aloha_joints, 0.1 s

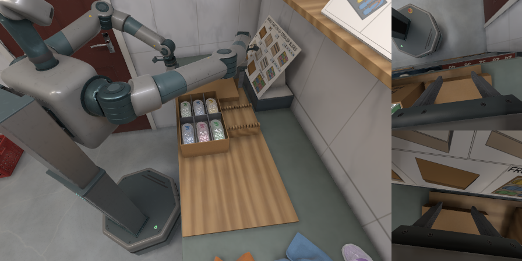R joints 85 32 -96 43 -87 81 -111, 786 -413 890, 0 0 -100, -85 -52 0, 90. L joints 101 0 -121 88 -76 60 22, 580 -76 890, 0 0 -100, 85 52 0, 90. Torso joints 727. Base. Camera -208 -696 1631, 54 35 -76, 46 -89 -8
[1.769, 0.005, -2.105, 1.533, -1.329, 1.055, 0.389, 0.70, 1.480, 0.562, -1.674, 0.747, -1.514, 1.410, -1.934, 0.71, 0.727, 0.000, 0.000, 0.000]

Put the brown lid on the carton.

[1.765, 0.004, -2.108, 1.531, -1.332, 1.052, 0.389, 0.70, 1.476, 0.560, -1.674, 0.744, -1.515, 1.406, -1.935, 0.71, 0.727, 0.000, 0.000, 0.000]
